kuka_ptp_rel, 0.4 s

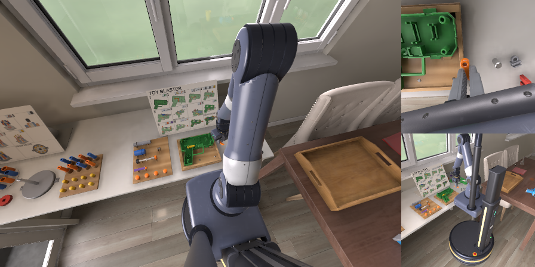R joints 11 34 121 -2 25 -24, 349 -58 839, 0 -2 -100, 26 -97 2, 9. Torso joints 507. Base. Head -13 58. Camera 8 137 1519, 52 -12 -85, -23 -97 0

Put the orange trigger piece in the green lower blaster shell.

PTP_REL {A1 -19.15, A2 0.65, A3 -1.26, A4 0.18, A5 0.68, A6 31.26}
GRIP(0.0)
